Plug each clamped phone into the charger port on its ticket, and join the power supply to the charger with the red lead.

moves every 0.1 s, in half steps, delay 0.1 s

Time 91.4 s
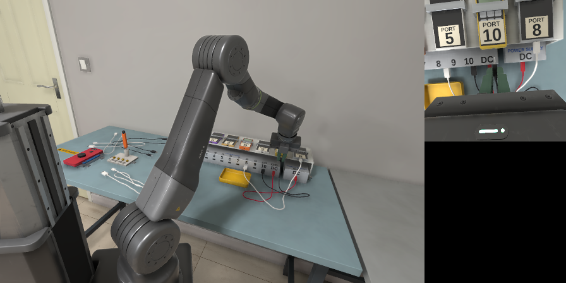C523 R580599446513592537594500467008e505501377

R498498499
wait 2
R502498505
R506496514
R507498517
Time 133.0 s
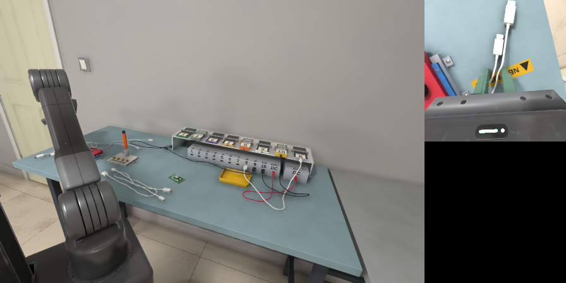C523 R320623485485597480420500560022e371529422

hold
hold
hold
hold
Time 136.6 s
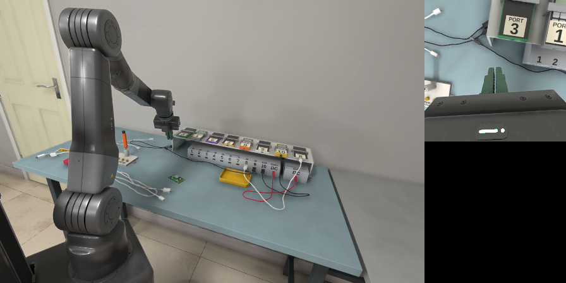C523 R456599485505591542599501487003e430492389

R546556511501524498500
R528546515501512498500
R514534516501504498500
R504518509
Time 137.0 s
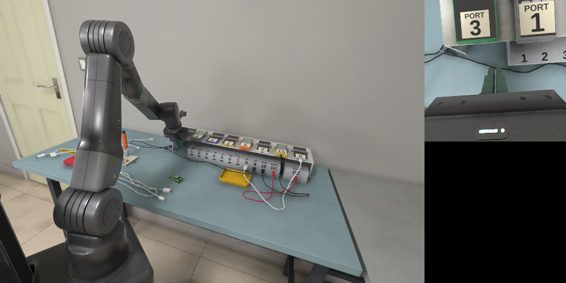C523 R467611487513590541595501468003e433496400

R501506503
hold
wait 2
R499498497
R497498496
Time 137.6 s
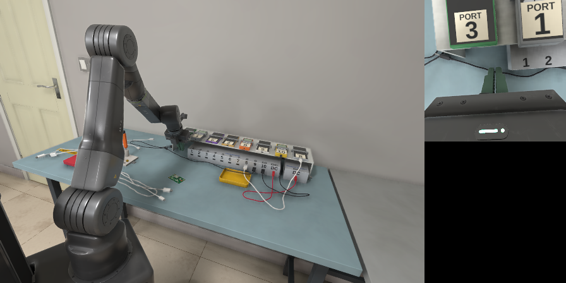C523 R468614489514590541595500467003e434497403

hold
hold
hold
R505510503503500499500
R509524509505500498500
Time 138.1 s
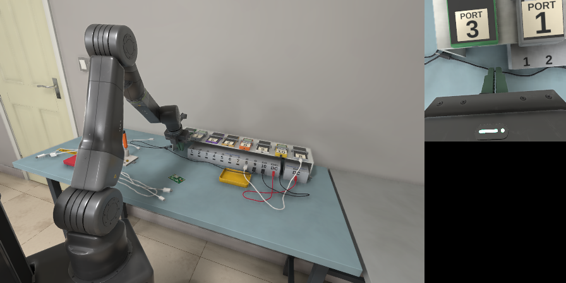C523 R468614489514590541595500467003e434497402

R511534513507500499500
R510536512507500499500
R507530508
R503520504501500498500
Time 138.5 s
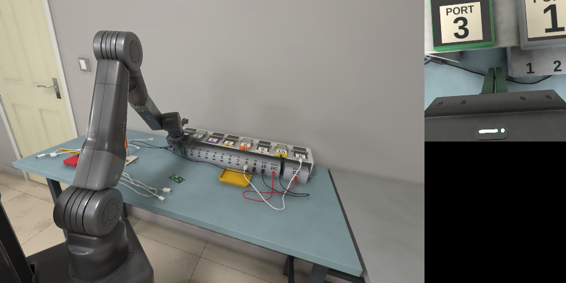C523 R470621491515588545595501467003e435500408

R501508498
R498502492
R495498484
R490498472
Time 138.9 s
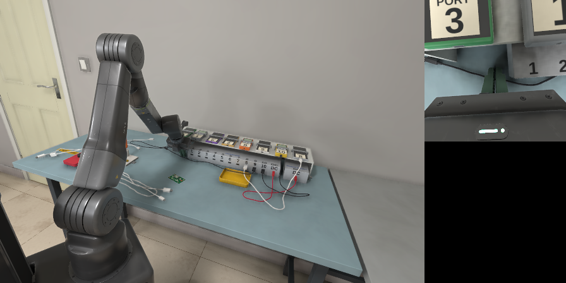C523 R470623491516588545595500467003e436502410

R485498456499500502500
R482498445
R482498441497500501500
R480500440
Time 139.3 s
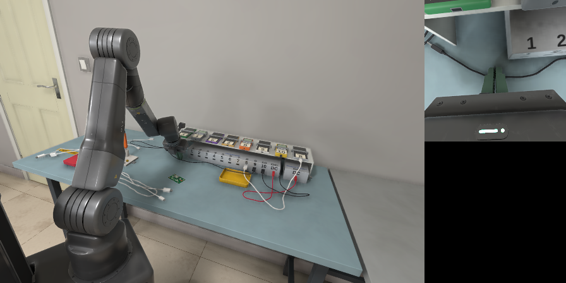C523 R466623482515588545595500467003e434499406

R479500441
R479498441497500501500
R479500441
R479500441497500501500
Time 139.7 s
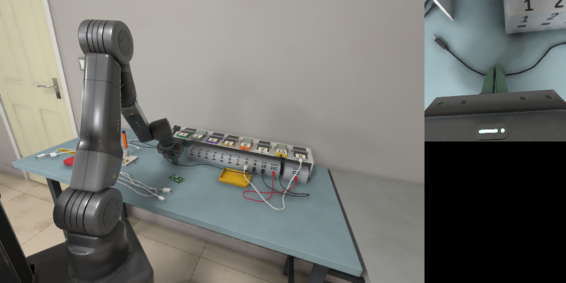C523 R462623469515589543595500467003e433495398

R481500442
R483500446497500501500
R486500459
R491496475
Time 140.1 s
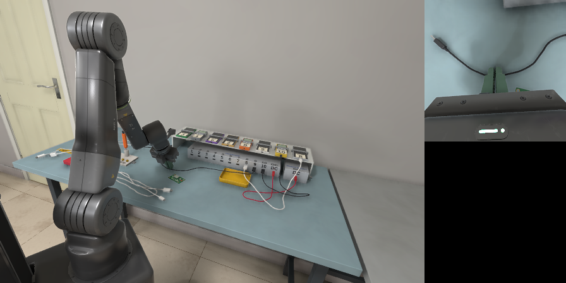C523 R458623458514590541594500467003e432493391

R499484493
R504472509500500500521
R499466522499494502500
R494466533497486501500
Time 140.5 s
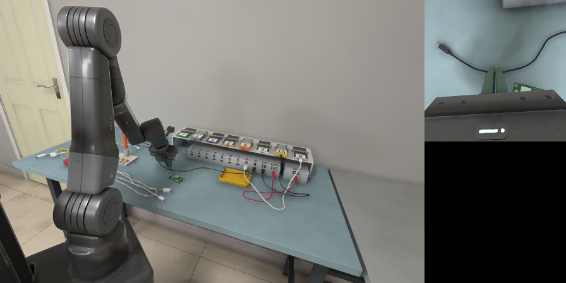C523 R458619457514590542595500468005e430491386

R485476542497476501500
R480486546497468501500
R477490549497462501500
R476490550496462500500
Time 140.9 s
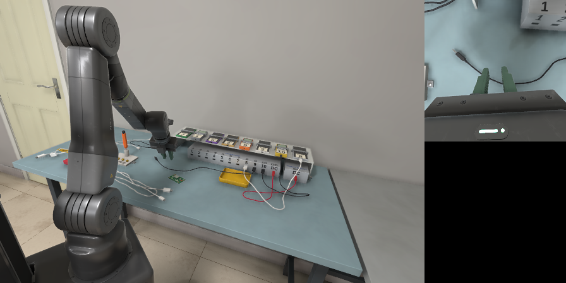C523 R455614467505591542599500486024e430491385

R477490549496464500500
R479490543497468501500
R485492533498474499500
R491494522498482499500
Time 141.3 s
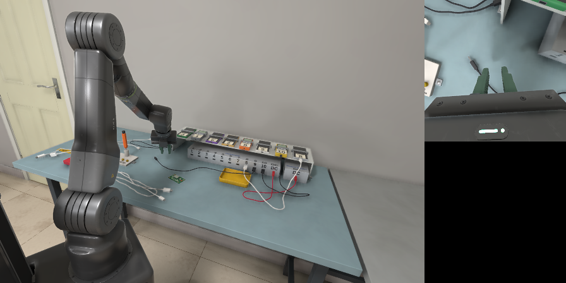C523 R450612477495592539599500512024e430493391

R494496511500490500500
R499498502
hold
hold
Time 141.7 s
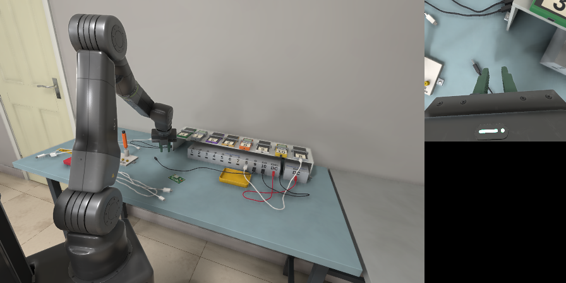C523 R449612479493592539598500518024e431493393

R493502496500494500500
R484508496500484500500
R474512498500476500500
R470516498500468500500
R466518496500466500500
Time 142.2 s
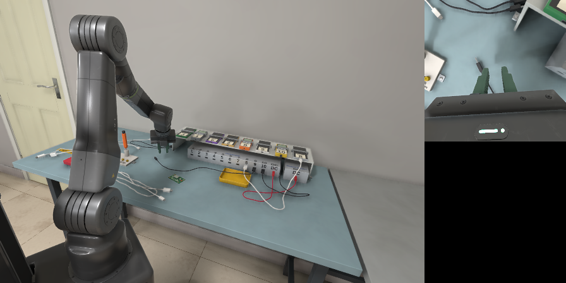C523 R446614479489592538596500528024e430494395

R464520495500466500500
R468520497500470500500
R477524497500478500500
R488526498500488500500
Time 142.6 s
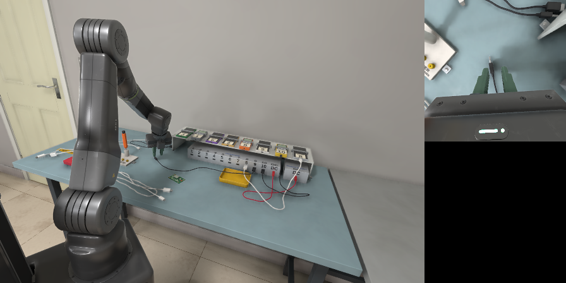C523 R438618478481592534586500551024e430495398

R496526498
R501516498
hold
hold
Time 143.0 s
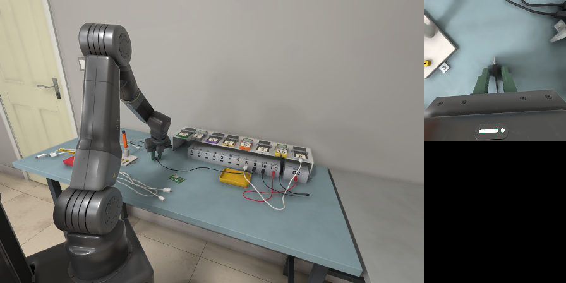C523 R437623478479592532583500555024e430497403

R501498498500500500476
hold
hold
hold
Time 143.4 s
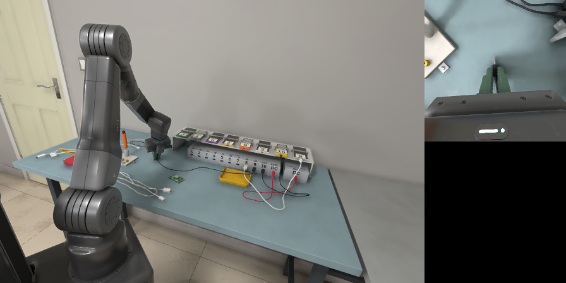C523 R437623478479592532583500555008e430497403

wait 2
R499482497
R502466496
R515450492502504501500
R532442490500508500500
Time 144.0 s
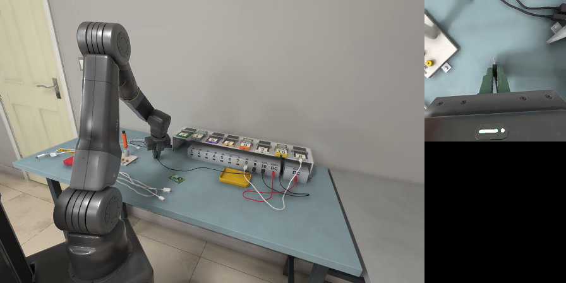C523 R437620478479592532583500555008e430496400

R556436484500514500500
R577434479500520500500
R591428473500524500500
R596424472500526500500
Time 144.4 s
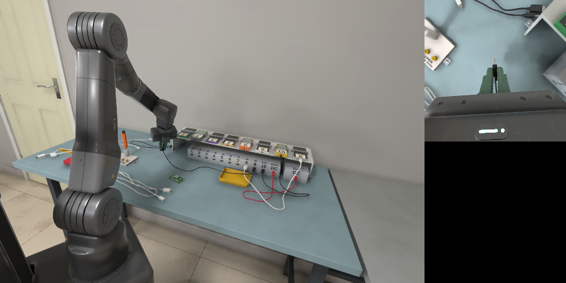C523 R448607475482592535589500546008e432492389

R601428472500526500500
R604434471500526500500
R608442471500528500500
R608452471498530499500
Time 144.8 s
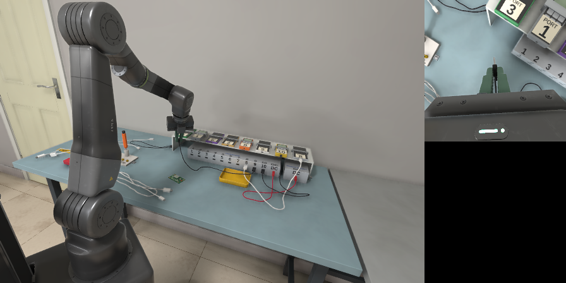C523 R469592470488592538596500529008e435489379

R604466471498528499500
R593478474500524500500
R575488478501520498500
R556494484499516497500
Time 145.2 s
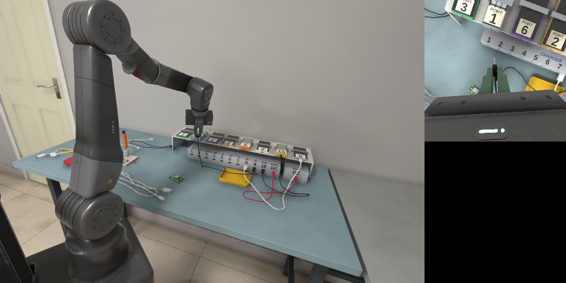C523 R491584464496592539600501509008e439489377

R535496489498510499500
R524498493500506500500
R527500492501508498500
R538500488501510498500
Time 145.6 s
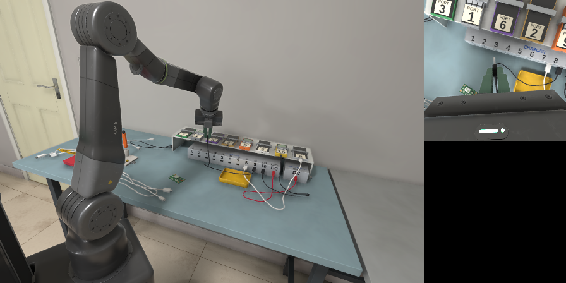C523 R501583461500592539600500500008e441490378

R559502483500514500500
R577508479500520500500
R595518474500526500500
R604528471500528500500
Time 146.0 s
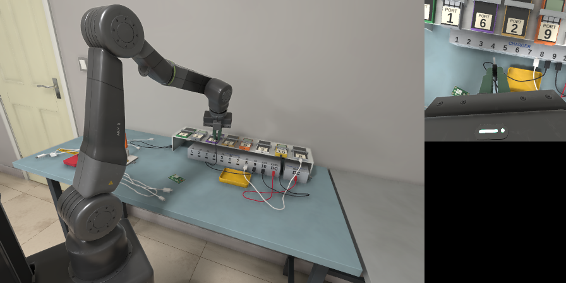C523 R513584458504592539599500490008e446491380

R599540475500526500500
R584550483501522498500
R564548502501516498500
R545540522499510497500
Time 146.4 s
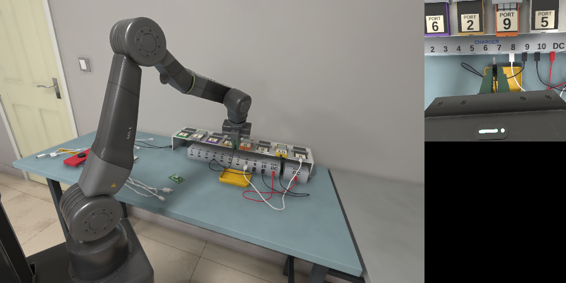C523 R534592453511592538596501471008e458496386

R526528527
R512516524
R505504516
R502502510
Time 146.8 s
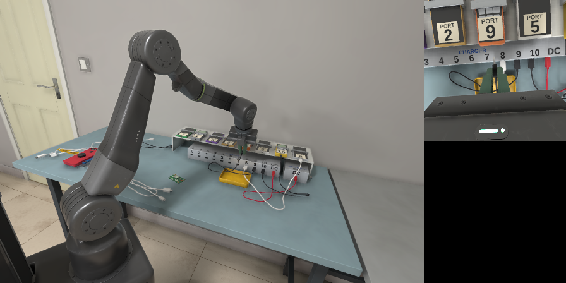C523 R541599458513592536594499467008e464500392

R501500503502500501500
hold
hold
hold
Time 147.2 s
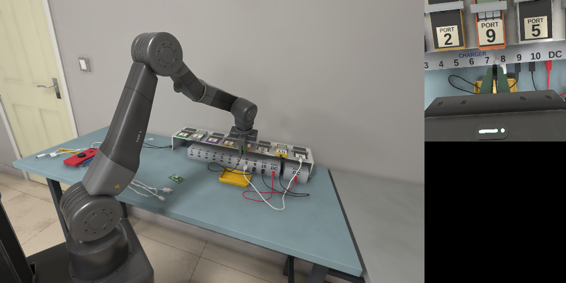C523 R541600460513592537594500467008e465501393

hold
R498498499
R496498500
hold
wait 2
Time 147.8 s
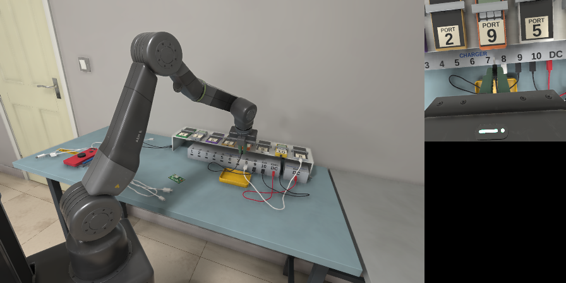C523 R541600460513592537594500467008e465501393

R502498508
R505498516
R506500519
R505500516
R504498514
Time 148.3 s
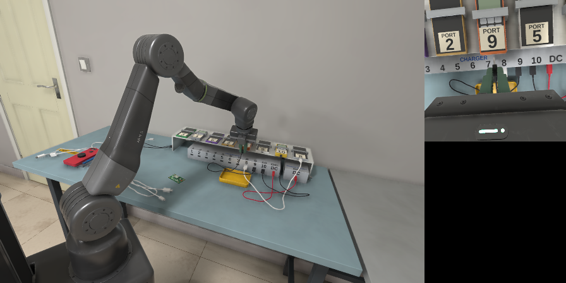C523 R542600463513592537594500467008e466502395

R503498511
R504498514
R507498517
hold
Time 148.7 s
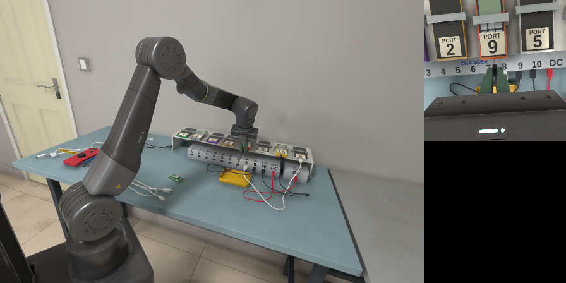C523 R543600465512592536595500467008e467503397

hold
hold
hold
R505498516
R508498523506502497500
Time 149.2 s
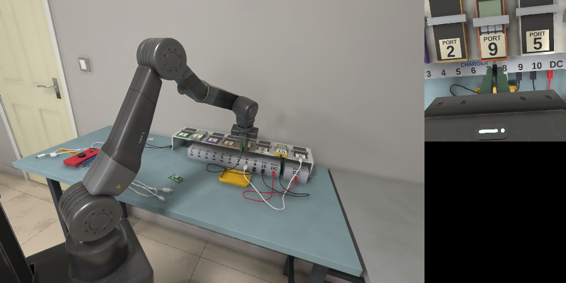C523 R543599465512593536595501467008e467504397

R510500528510500494500
R512500533512500495500
hold
hold
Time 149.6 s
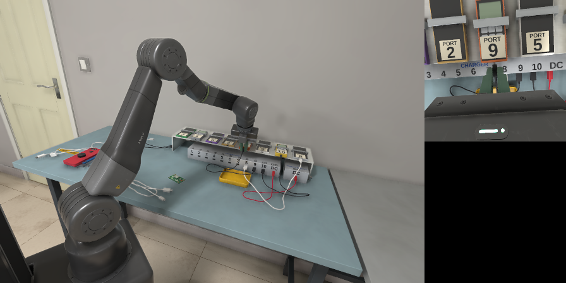C523 R543600466512592537595501467008e468504398

R511498526
hold
R510498523
R503498511505502496500
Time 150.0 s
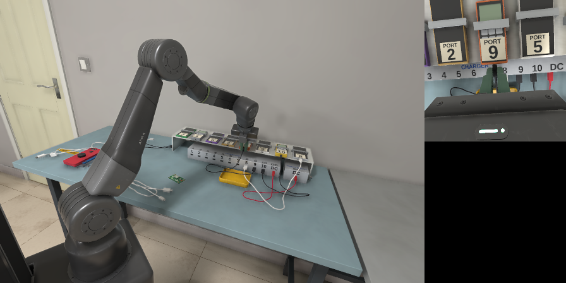C523 R543600467512592537595501467008e468504398

R499498497499502497500
R497498496
hold
hold
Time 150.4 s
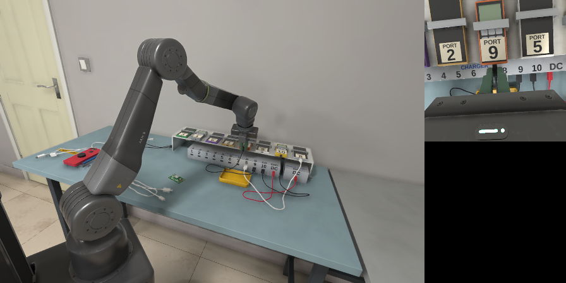C523 R543600467513592536594500467008e467504398

hold
R499498497
R498498495
hold
hold
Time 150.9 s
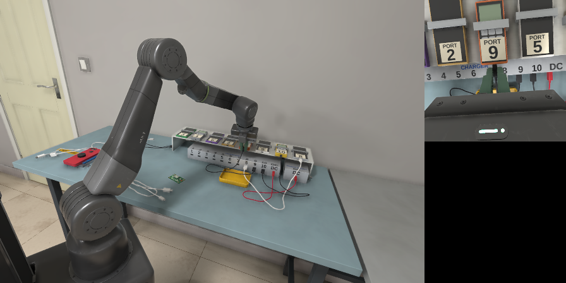C523 R543600467513592537594500467008e467503398

R499498497
hold
hold
hold
R499498497
hold
hold
hold
R499498497500500500510
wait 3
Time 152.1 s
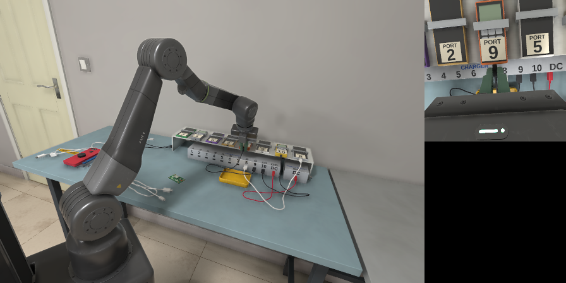C523 R543600467513592537594500467016e467504398

hold
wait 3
R499498502
hold
R497500501
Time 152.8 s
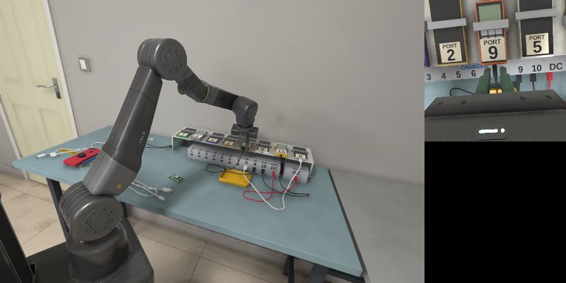C523 R543599467513592537594500467018e467504398

hold
R498498499
hold
R499488493
R495474484
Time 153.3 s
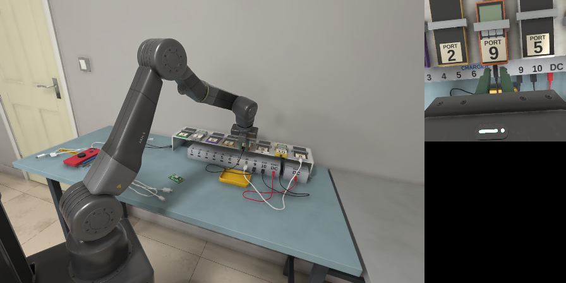C523 R543599467513592537594500467018e467504398

R485460485
R473452495500504500508
R460456511500508500500
R448470527500510500500
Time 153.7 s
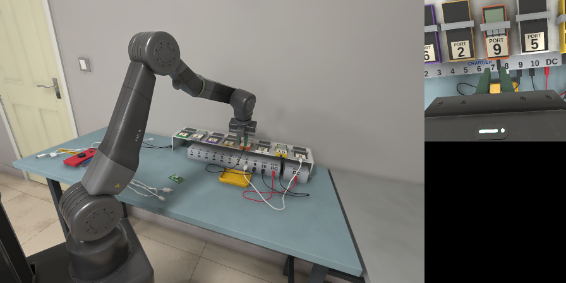C523 R539591466514592536594500465018e463500394

R429482540500512500500
R412488551500516500500
R398492557500518500500
R390496562500520500500
